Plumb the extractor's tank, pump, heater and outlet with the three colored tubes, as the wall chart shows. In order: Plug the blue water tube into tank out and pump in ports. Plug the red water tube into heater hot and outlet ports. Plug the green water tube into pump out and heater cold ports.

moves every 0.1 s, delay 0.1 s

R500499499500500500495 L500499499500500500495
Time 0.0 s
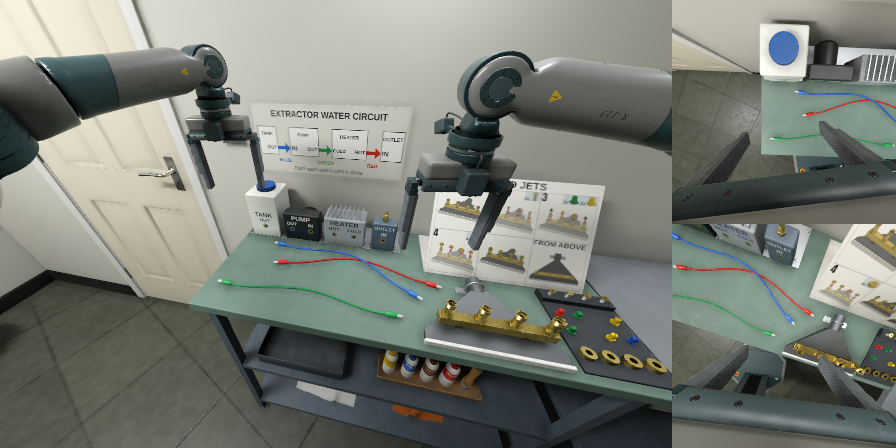C536 R550575333500600500600500499128e628521302 L432570388500600500600500499128e390516315

R500502500501504500500 L502502499501498500500
R499506503501509500490 L505507501501494500490
R499513506502518500500 L509515502503489499500
R499519510503526499490 L513522505504485499489
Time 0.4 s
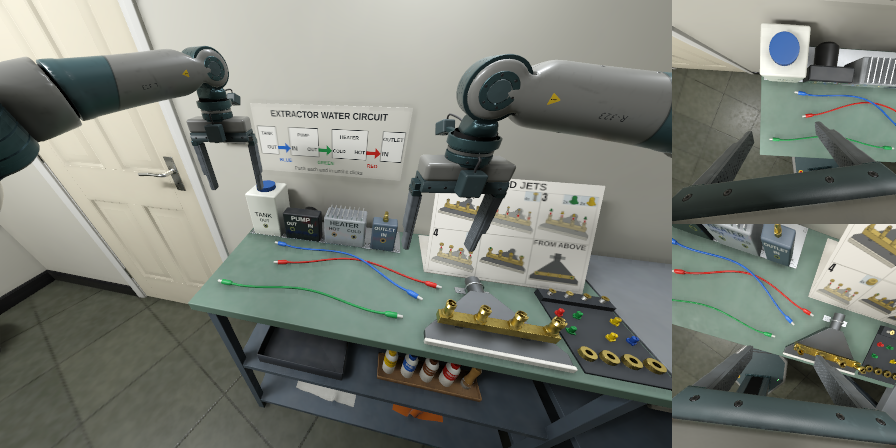C536 R550576334500600501600500493113e628521303 L433571388500600501600500502113e390516315

R499523512504532499500 L517527506505481499500
R499525514505535498490e494501506 L518529507505479500490
R499526514505536498500 L519530507505478500500
R499526514505537498490 L519530507505478500490
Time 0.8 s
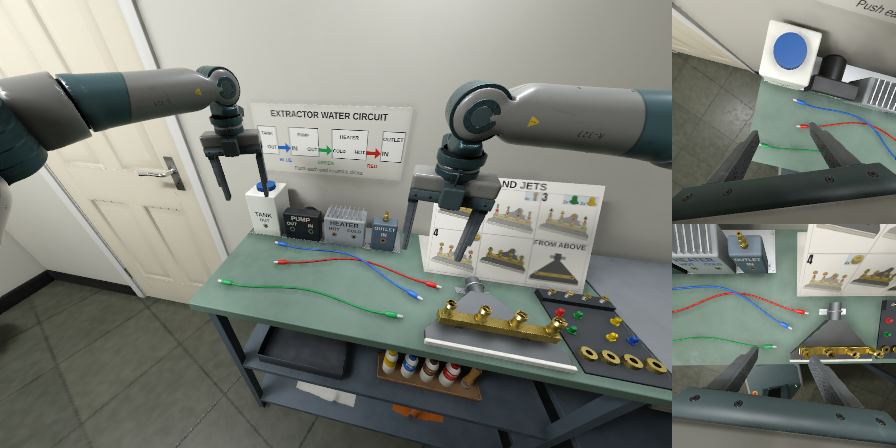C536 R550584338502600504592499460093e627522304 L438580390500600505598499522092e390519316

R499526513505537497500 L519530507506478500500
R499526513505537497490 L518530507506478500490
R499526513504537497500e484502514 L518531506506478501500e514506510
R500526513504537496490e482502515 L517531507505478501490e517505511
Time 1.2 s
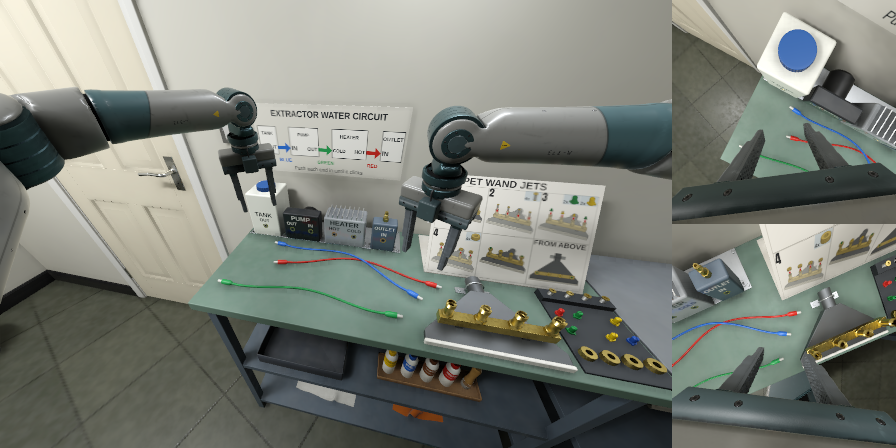C536 R549592342508599507569500427073e624522307 L444590393497599511589498545072e392521318

R500526513503537496500e480502516 L518530506505478501500
R500526512503537496491 L518530507505478502489
R500526512502537496500 L517530506505478502500
R500527511502537495490 L518530506505478503490
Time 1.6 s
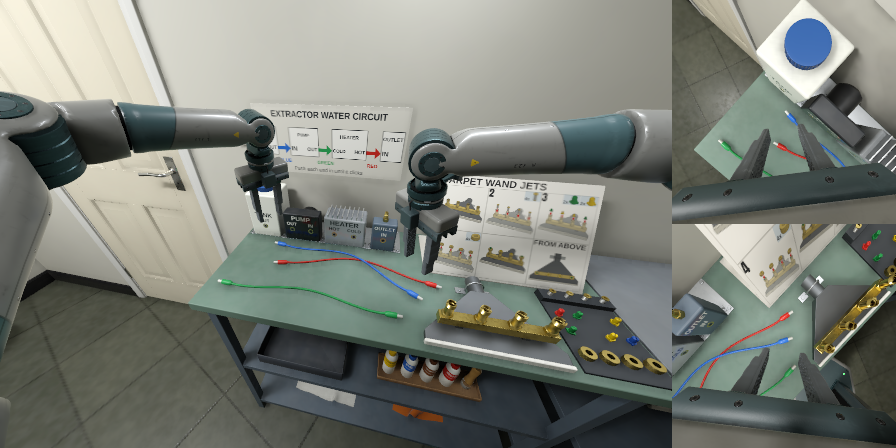C536 R549601347515599505534500406054e618522311 L449600396492599515576496565051e397522322

R500527511501537495500 L517530506505478503500
R499526511501537495493 L517530506505478503495
R499525510500537495500e477510517 L514529506505478503500
R499524507500537495500 L510528505504478504500
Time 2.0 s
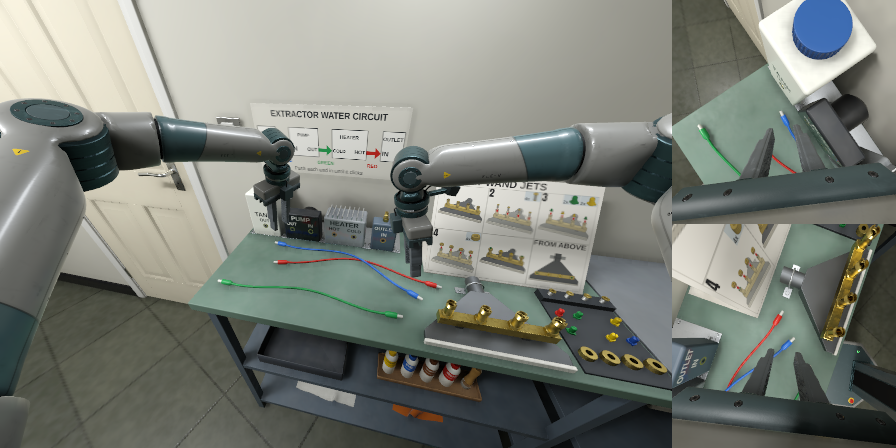C536 R549610351521598498494500400037e612526317 L455609398485597517558495581036e405525326

R500523503499537495500 L505525504504479504500
R502521499499537495500 L500522503503480504500
R503519496499534496500 L497518502503484503500
R503516495499529497500 L496515501502488502500
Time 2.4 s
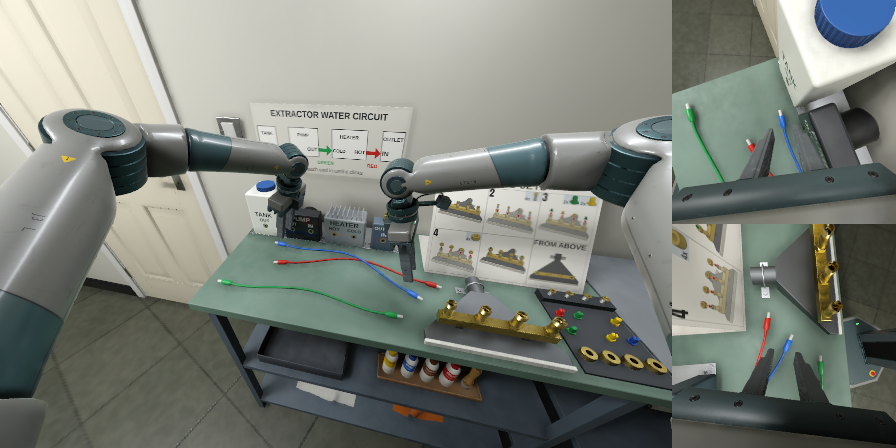C536 R549617352524596488455500411037e606529321 L456618399477596516538494592036e413528330

R503514495499521498500 L496510500
R502510496 L497507500
R501506497
R500503497500502500500
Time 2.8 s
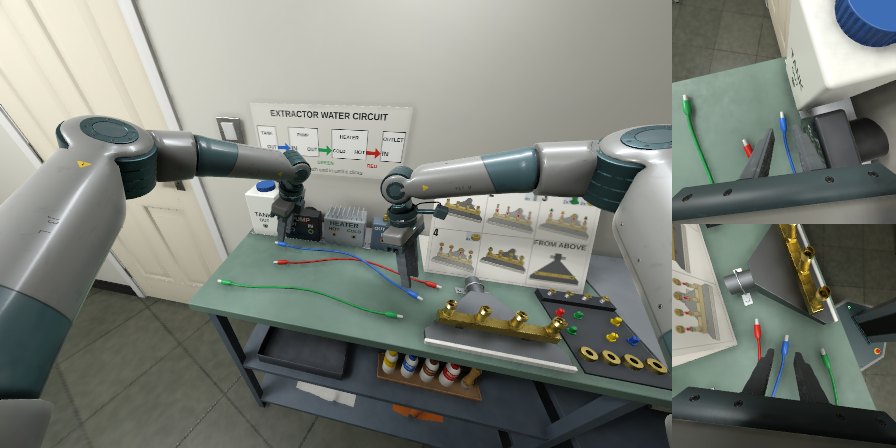C536 R550622351522596481436500423037e606532322 L455622400474595515531493595036e415531331

R500501498
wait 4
L500499498
R500498498 L500498497
hold
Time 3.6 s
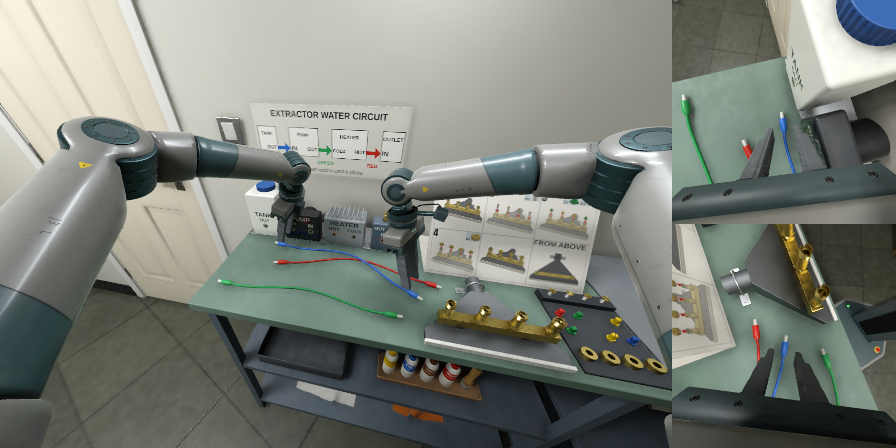C536 R550622350522596481435500424037e606532322 L455622400475595515531493595036e415531331

hold
hold
R500499499500500500497 L499500499
R500503498500500500497 L498503500
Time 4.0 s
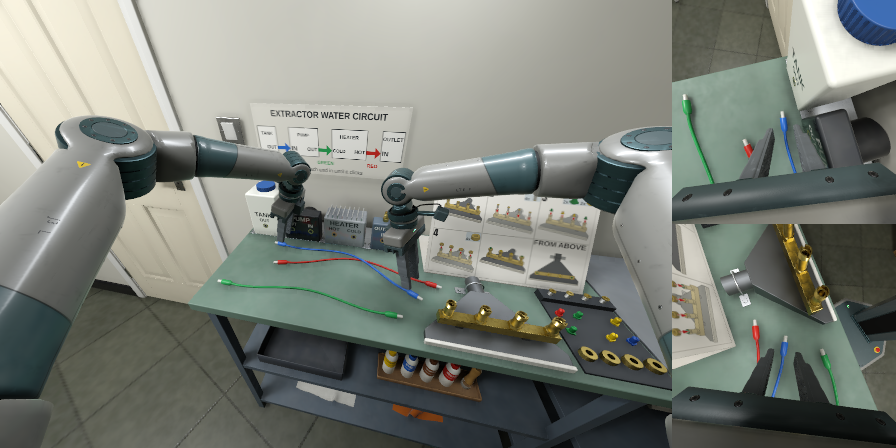C536 R550622350522596481435500424037e606532322 L455621400475595515531493595036e415531331

R502508497 L497508501500500500497
R504515495 L495514501
R505519495500501499500e501509502 L494520502
R505521495e500511503 L493521503
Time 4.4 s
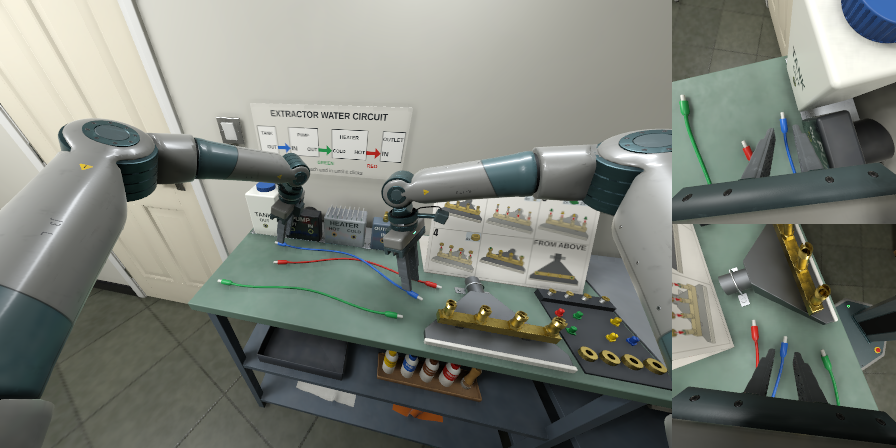C536 R551624350522596481435500424034e607533322 L454624400475596515531493595033e415532331

R505520495500501499497e499510503 L493521503
R504516495500500500497 L494517502
R503511496 L496512501501500500500
R502506497
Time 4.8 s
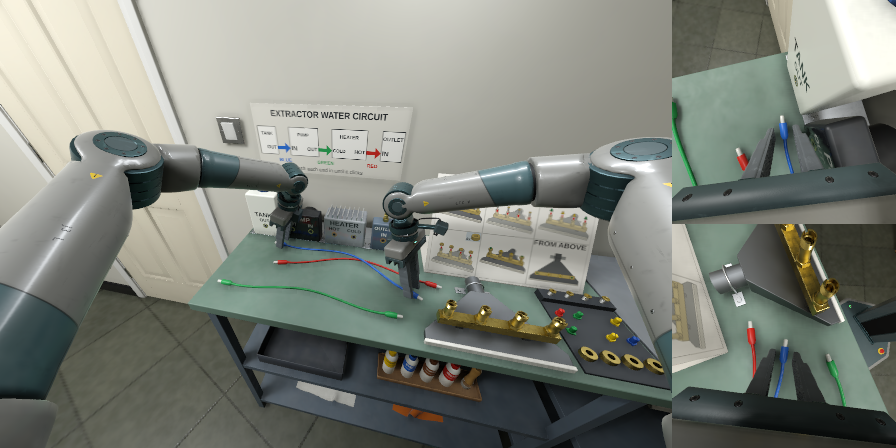C536 R553631348523595481435500424031e607536323 L452630401474596515531493595033e414536332

hold
hold
R500500499500500500493 L500500498500500500491
hold
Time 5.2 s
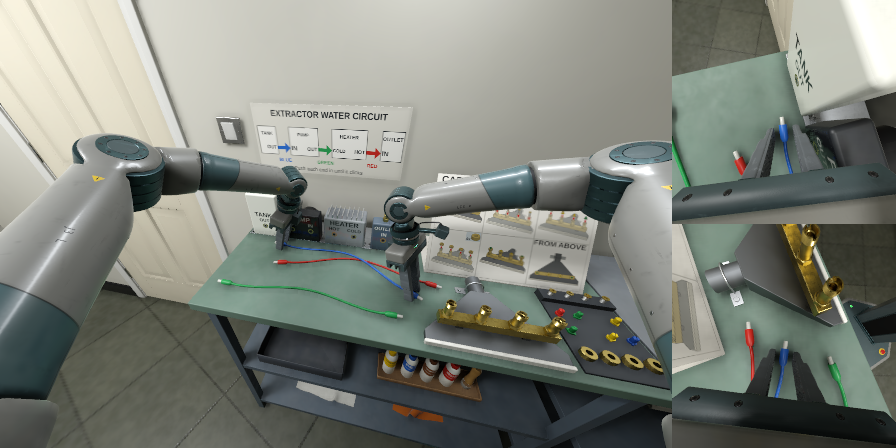C536 R553632348522596481435500424031e608537323 L452632401474595516531493595033e414537332

hold
L500499499
R500499499500500500476 L500499499500500500476
hold
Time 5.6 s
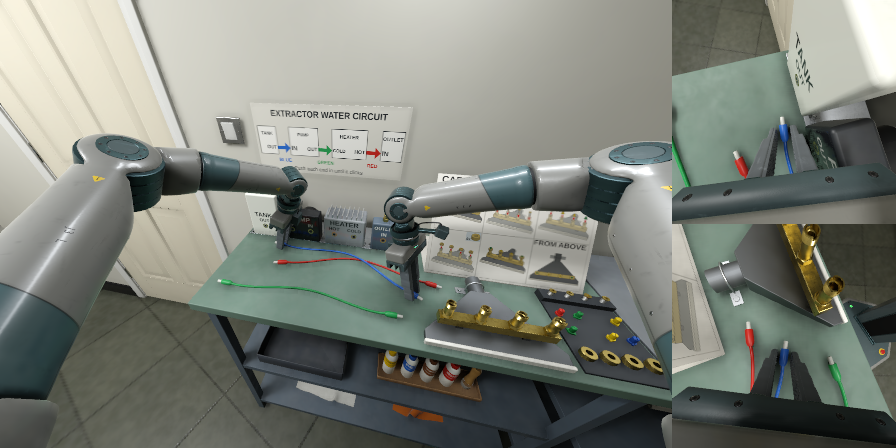C536 R553632348522596481435500424024e608537322 L452632401474595516531493595024e414537332

hold
hold
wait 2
R498494502500495500500 L499497499500504500500
R495490507501488499500 L499494498500508500500
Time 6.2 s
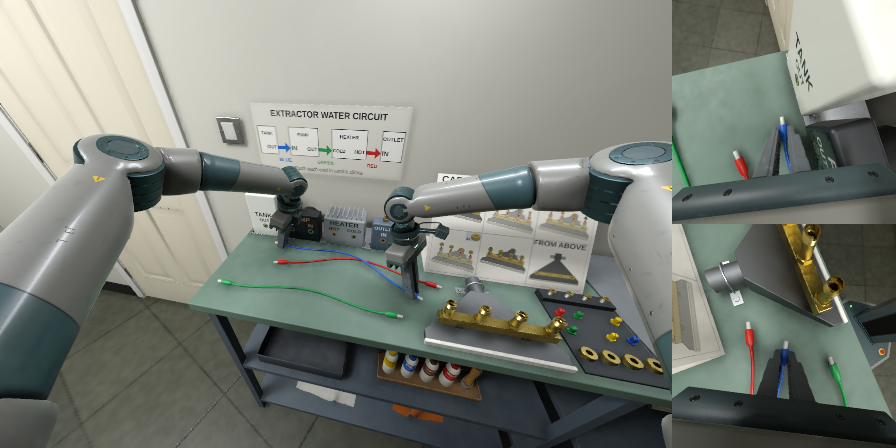C536 R553632348522596481435500424014e608537322 L452632401474595516531493595014e414537332

R491484513501479499500 L498490497500514500500
R486481517501472499500 L497487496500519500500e487490494
R480481521501467499500 L497485496500522500500
R476483524501465500500 L496484497500524500500
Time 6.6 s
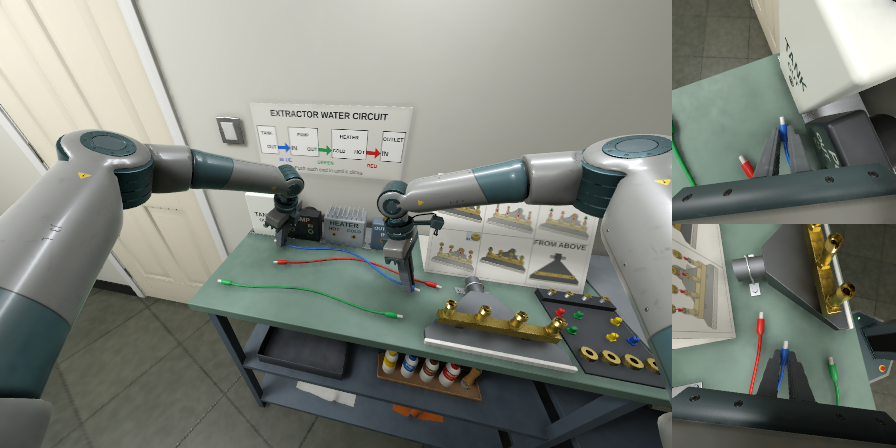C536 R550628352527595487453501412014e604535324 L451630401477595519545493589014e411536331

R471486527501464500500 L495485496500524500500
R469488529501464500500 L492485497500524500500
R466489529501464500500e468496510 L490486496500524501500
R465489528502464500500 L489486496500524501500
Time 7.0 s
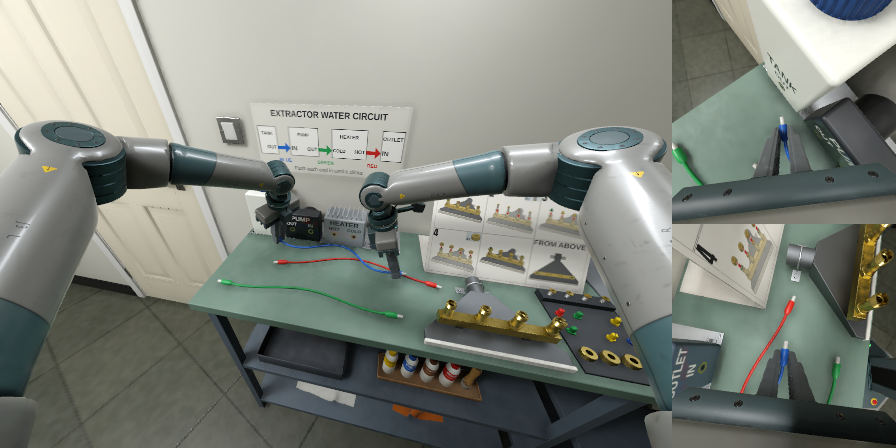C536 R542624361530595498491501400014e596533327 L450625400482595525567493574014e404532328

R464490528502464500500 L488487496500525501500
R462491527502464500500 L488487496500524500500
R458493526501464500500 L488490497500525500500
R453495524501464501500 L488493498500524500500
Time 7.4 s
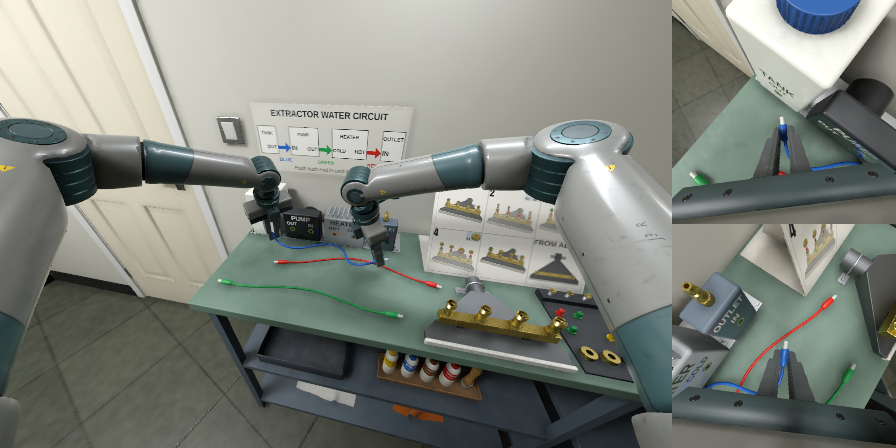C536 R530621370528595511529502404014e587532329 L446621399489595529584494554014e396530324

R450497523501464501500 L488496499500524500500
R447498522502464501500 L489497499500524500500e480504490
R446498521501464501500 L489498499500525500500
R446498521501464501500 L489498499501525500500
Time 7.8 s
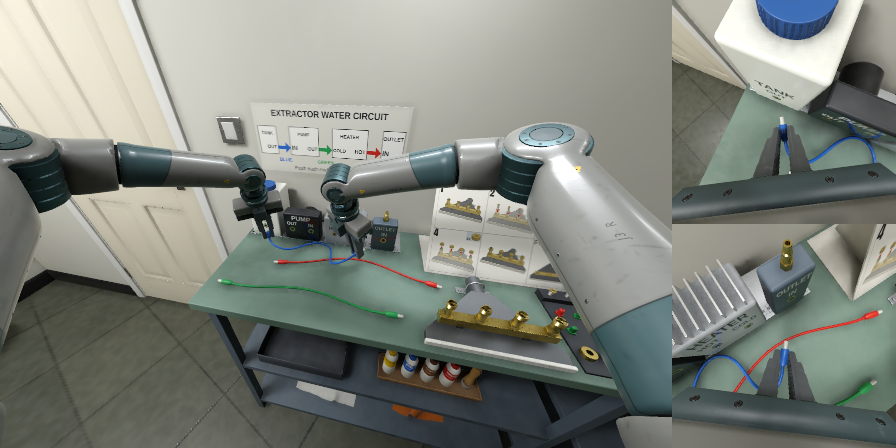C536 R512620378520595522567503426014e575533332 L442620399498595531596494527014e387531319

R447498520501464501500 L489498498501525501500
R446498520501465502500 L489498498501524501500
R447499519501466502500e471510504 L489498499500524501500
R448499520501468502500 L489498500500523500500
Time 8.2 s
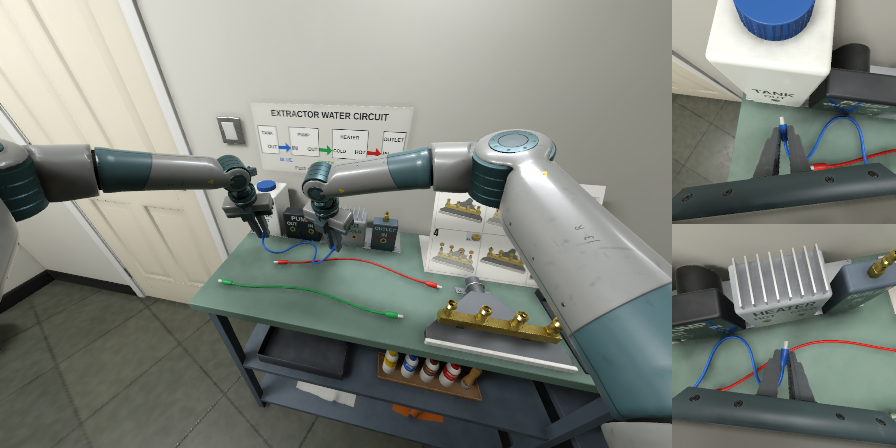C536 R498620384511595528588503453014e568536333 L439620399504595531600494503014e382533316

R452500520501474501500 L489500503500519500500
R456502519501482501500 L490502507500515500500
R464504518501490501500 L492504510500509500500
R472504517 L494505512
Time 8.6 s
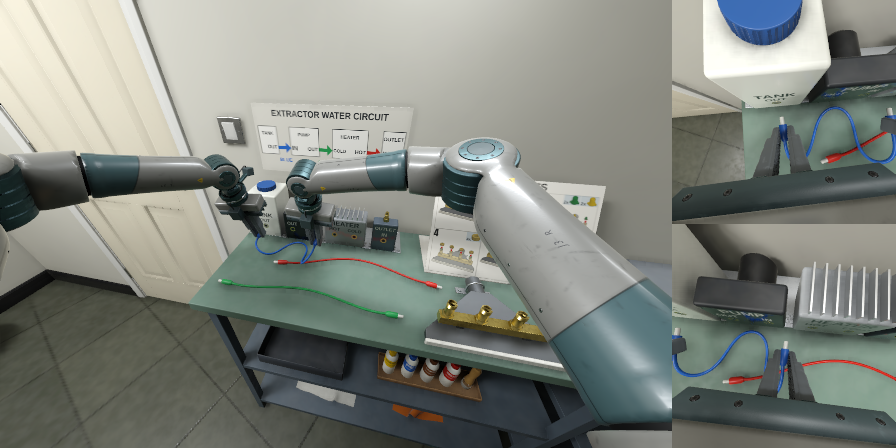C536 R482620390502596530598504478014e558539334 L435620401511595529598494483014e378536314

R482503514 L498503510
R490501511 L500500508
L501499504
R499499503
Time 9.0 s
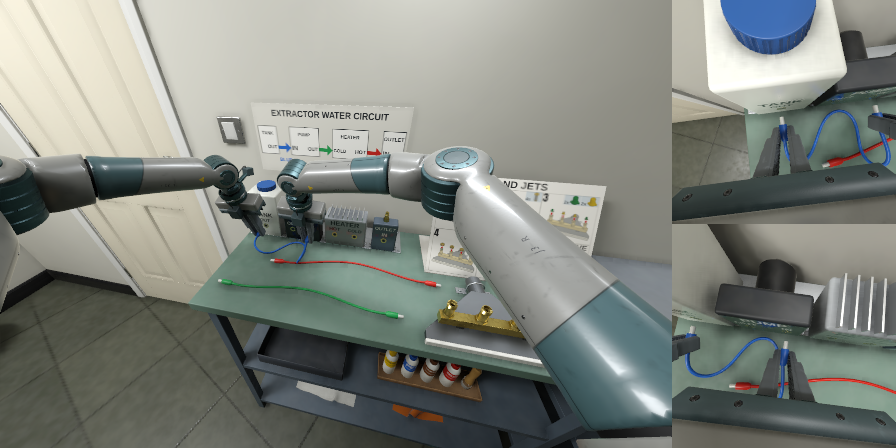C536 R476622395501595530598505481014e550542334 L434622404512595529598494480014e379538315

hold
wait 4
R502499499 L502498499
R503499499 L503498499
hold
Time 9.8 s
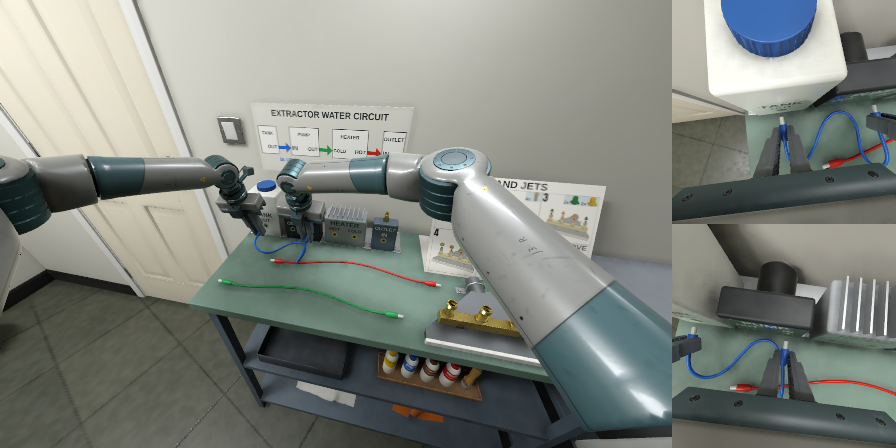C536 R476622396501595530598505481014e549543334 L434622404511595529598494480014e379539316

hold
R501498499
hold
hold
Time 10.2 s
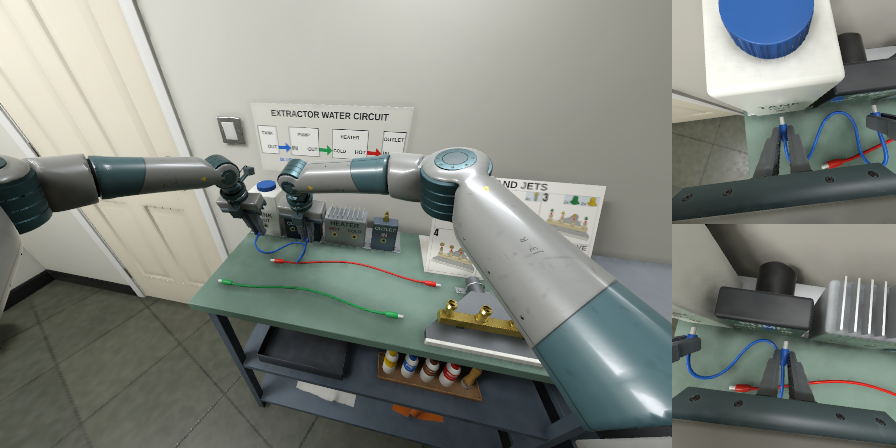C536 R476622396501595530598505481014e550543334 L434622404511595529598494480014e379539316

R501499501 L501499501500501500500
R501499503 L502499502
R501500505 L503499504501501501500
R502500506501501500500 L503499506
R502499507 L503499506
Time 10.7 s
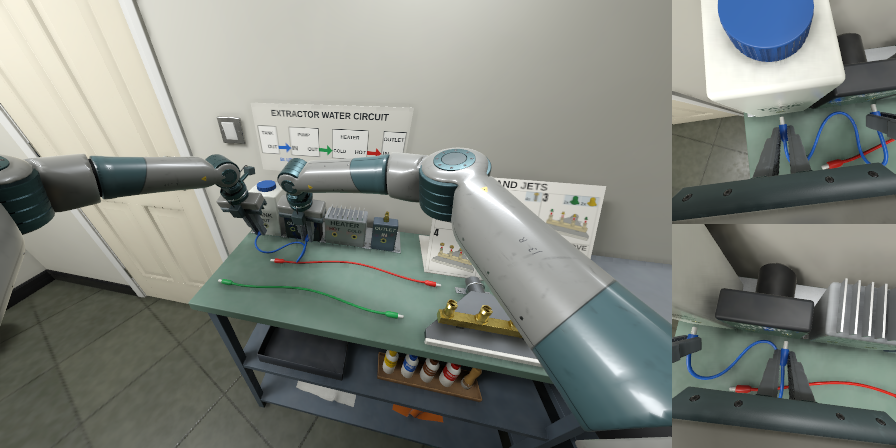C536 R476622397501595530598505481014e549543334 L435622405511595529598495479014e380539317

R502499507 L502499507
R502499507 L502499506
R502499506 L502499506
hold
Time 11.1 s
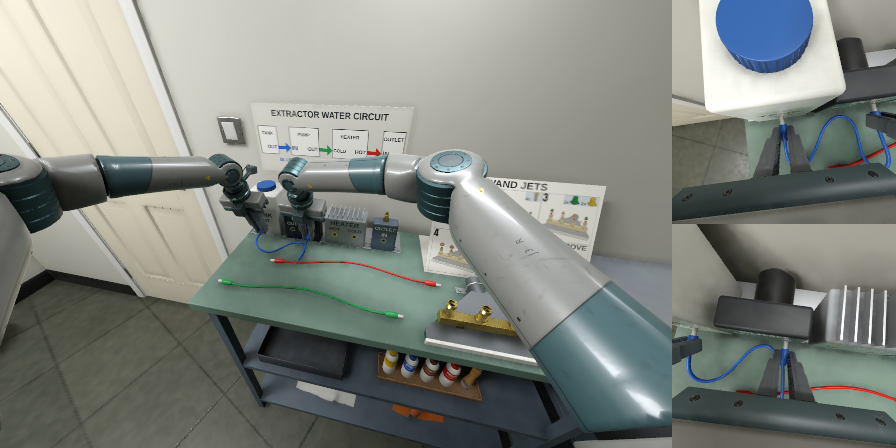C536 R477622399501595531598505480014e548544334 L435622408511595530598495479014e382539318

hold
L502499501
hold
hold
R502499503 L502499503
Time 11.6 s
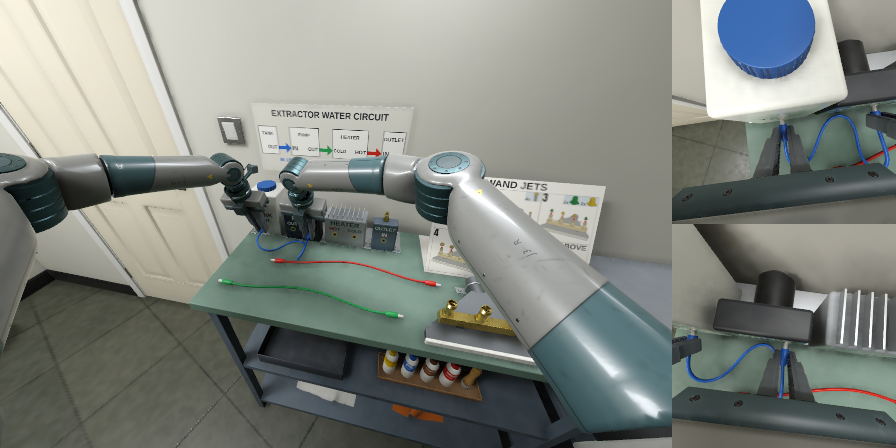C536 R477622400501595530598505480014e548544335 L435622409511595530598495479014e383540319

R502499505 L503499505
R503499508 L503499508
R503499510 L504499509
R503499510 L504499510
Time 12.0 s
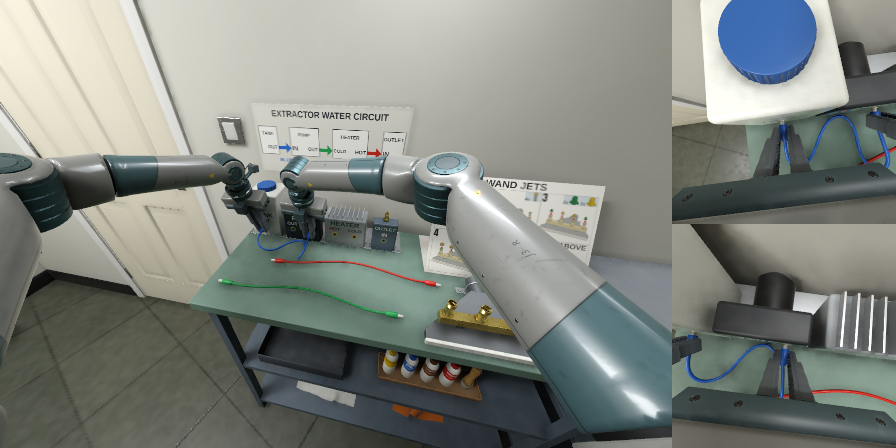C536 R477622401501595530598505480014e547545335 L436622410511595529598495479014e384540320

R504499511 L504499511
hold
hold
R502499505 L502500503
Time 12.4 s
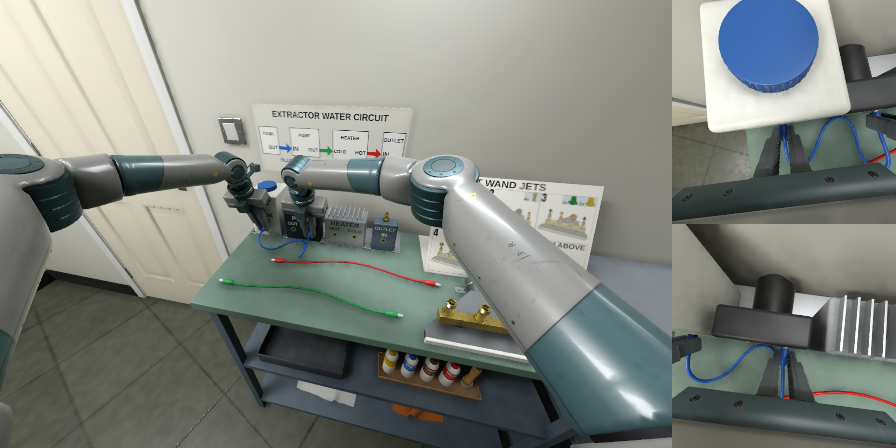C536 R478622403501596529598505480014e546546336 L436622412511595528598495479014e386541322

R501499500 L501500499
R501499497 L501500497
R501499496 L501500496
Le499499499
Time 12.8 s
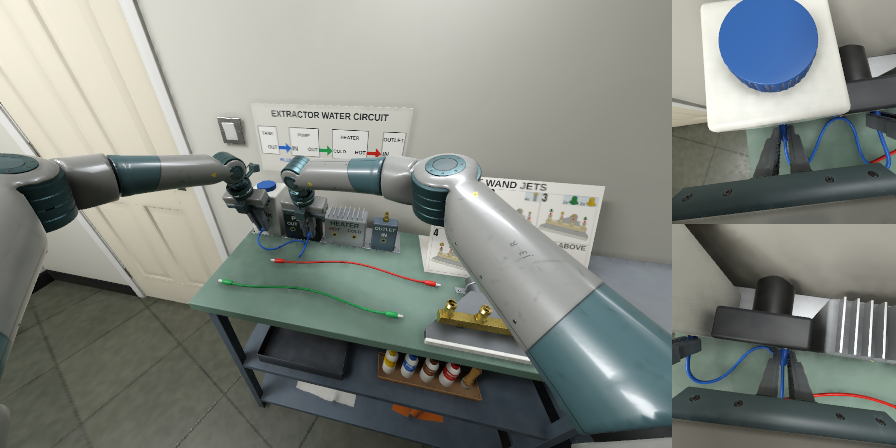C536 R477622403501595531598505480014e547545335 L436622411511595529598495480014e385540320

hold
hold
hold
hold
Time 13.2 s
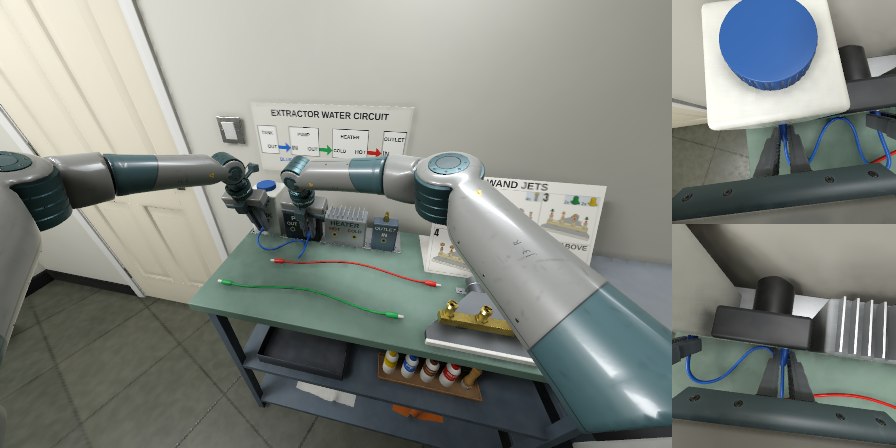C536 R478622402501595531598505480014e548544334 L436622410511595530598495480014e384539319

R501498498500500500500 L501498498500500500500
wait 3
R501498498500500500522 L501498498500500500522
hold
hold
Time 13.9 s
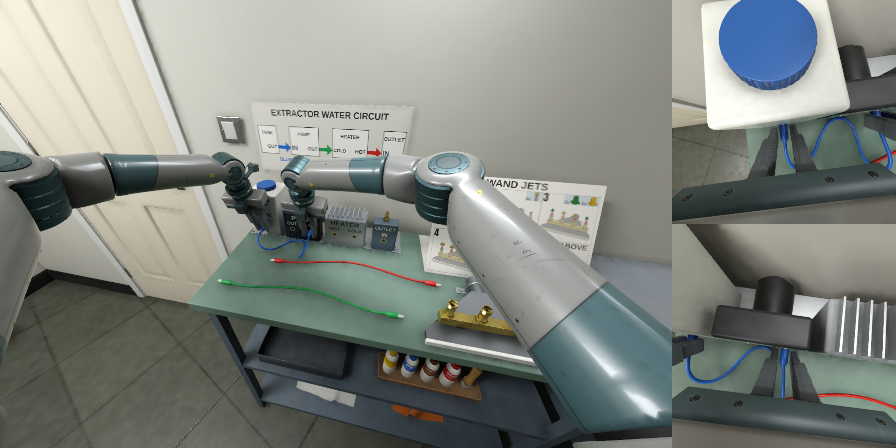C536 R478622402501595531598505481035e548544334 L436622410511595530598495480035e384539319

hold
R501497497 L500497498
R501489493 L500489494
R505481487500501500500 L501481487499500500500
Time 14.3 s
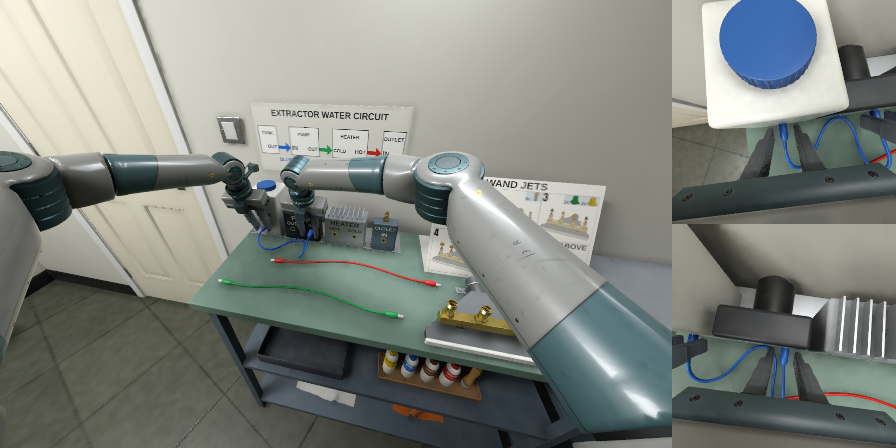C536 R477621402501595531598505481036e548544334 L436621410511595530598495480036e384539319

R514475478500502500500 L504476476499498500500
R527476470500503500500 L509477465500495500500
R542484462500505500500 L515484454500491500500
R551491456499507500500 L518491449500486501500
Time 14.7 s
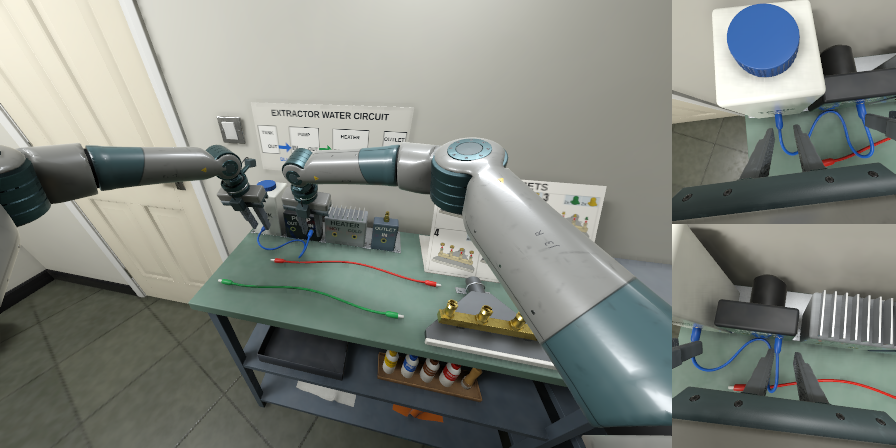C536 R482615395502595532598505479036e553539334 L437615403510595530598495482036e381535316

R557497452499509500500 L516497450499480501500e497481491
R557499450499513500500 L512499455499475501500e503480495
R554501448499520499500 L508500460499470501500
R550500447498526499500 L506500463499468501500
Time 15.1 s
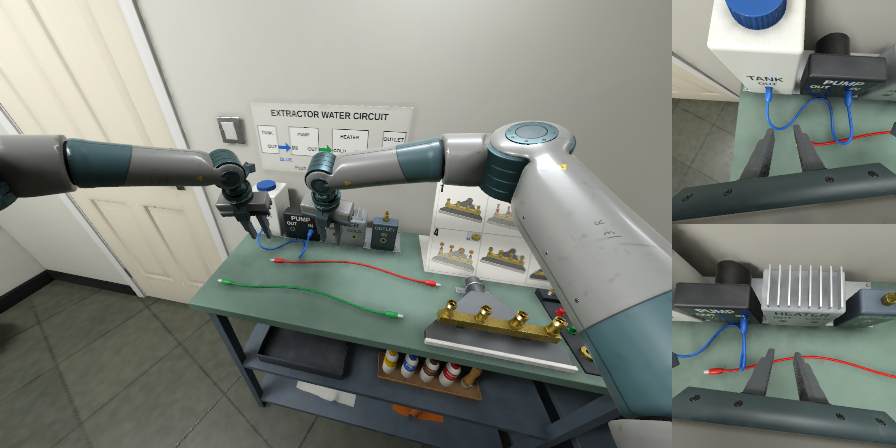C536 R498613381505595532595506469036e572532332 L441614389503595532600496504036e378529312

R547501446498532499500 L505500465499466501500
R548500451498535499500 L507500470499466500500
R552501460498537499500e525490491 L512499479499466500500
R557500471498537499500 L518499489499466501500
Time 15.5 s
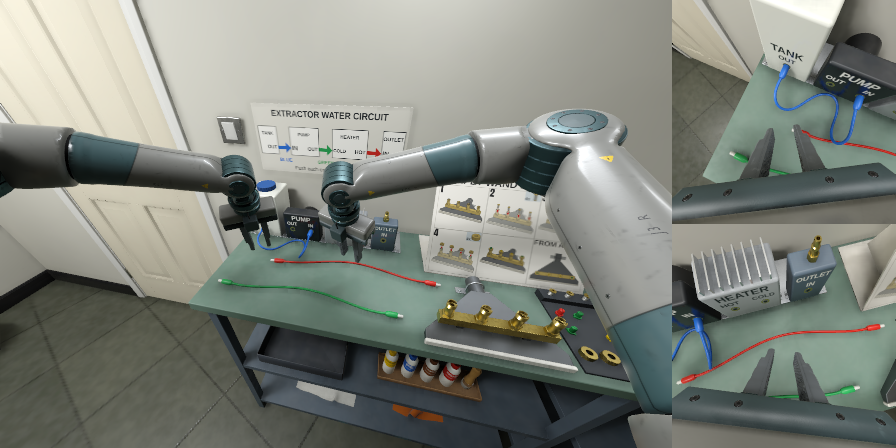C536 R515614364516595526576505436036e585527329 L443614378490595529590496543036e383523314

R563500482498537499500 L524500498498466501500
R567501490498537499500 L528500504499466501500e552496527
R568501495498537499500 L530500507499466501500e553496525
R568500496498537499500 L530501507499466500500
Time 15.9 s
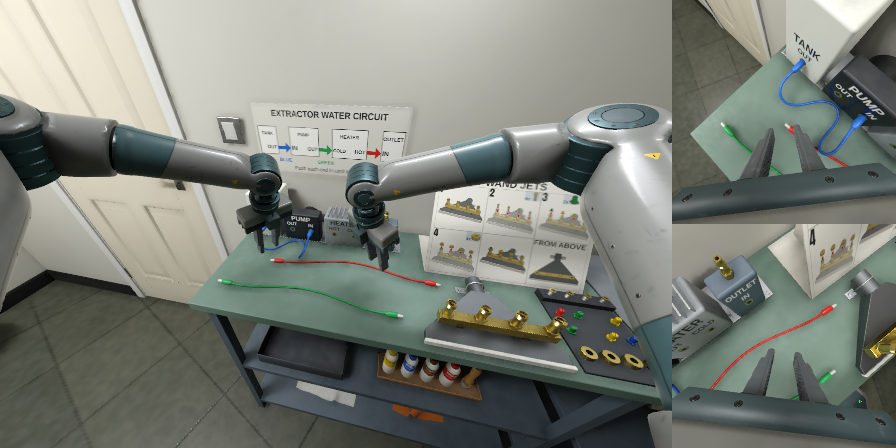C536 R532614360524595518549503413036e593526326 L450614378480595523571498570036e393521319

R567499497498537500500 L527502506499466500500
R565501496499537500500 L521505504499466500500
R559505496499536500500e534507485 L512510502499466500500
R549511495499534499500 L505513500499468500500
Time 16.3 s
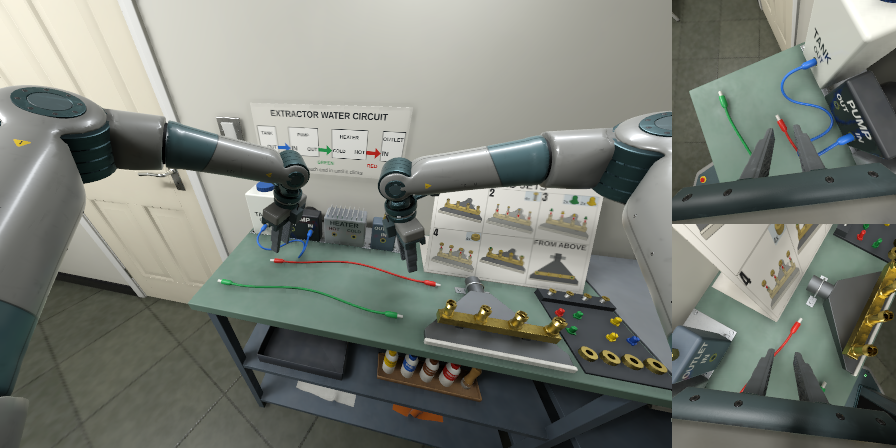C536 R553615360529596505511502401036e606527321 L457616380473596512541499591036e408522326

R534516495499530499500 L498516498499473500500
R521518496499523500500 L496514498500480500500
R511515497500515500500 L495511498500488500500
R505510497 L497507499
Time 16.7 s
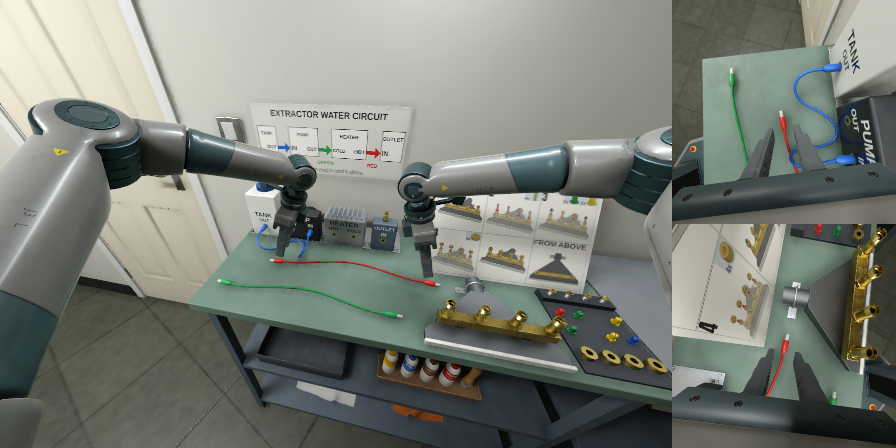C536 R564619359529596494480500402036e613530318 L458620380471596503513501599036e413525329

L498503499
hold
R500500499 L499500499
hold
hold
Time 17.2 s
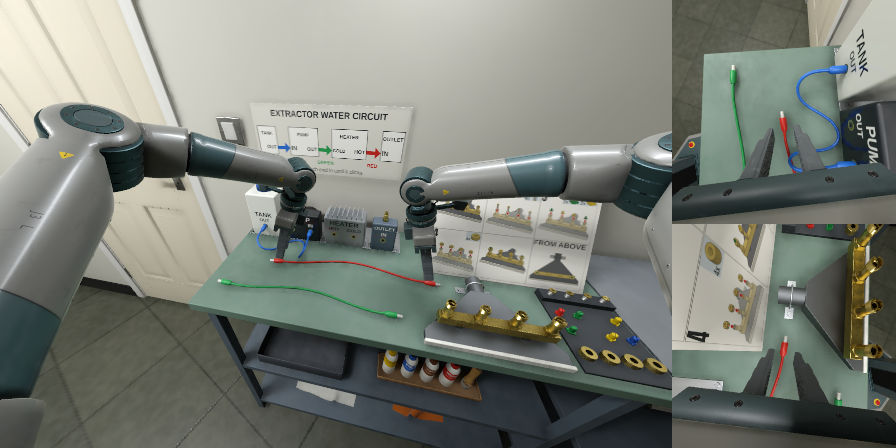C536 R565622358528596493475501403036e614532318 L457622380471596502510500600036e413527329

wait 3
R498499499 L498499499
hold
R498499500
hold
hold
